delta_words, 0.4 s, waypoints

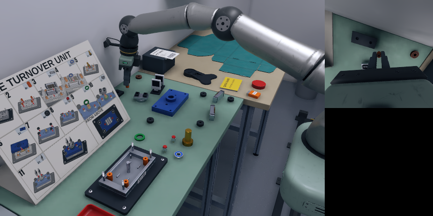R -134 558 1053, -10 99 1, 11 0 99, 12. Base. Camera 1467, 1 54 84, 100 -1 0

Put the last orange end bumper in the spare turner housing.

R right 50 up 36 near 133 ccw 22 close 12 B500500500
